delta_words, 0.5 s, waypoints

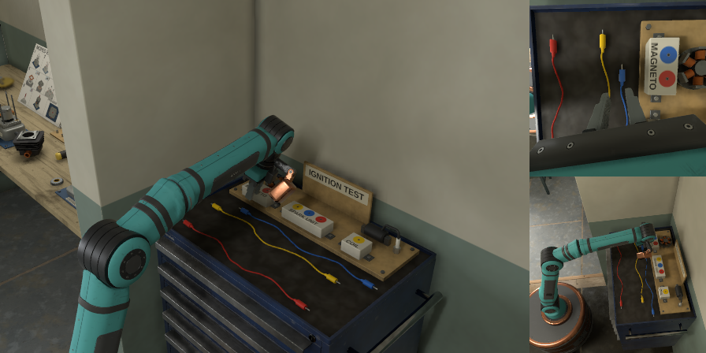R -24 895 1438, -26 94 21, 53 -3 84, 26. Camera 991, 1 50 86, 100 -1 0

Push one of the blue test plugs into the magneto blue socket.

R left 4 down 28 away 12 cw 13 tipleft 3 open 1
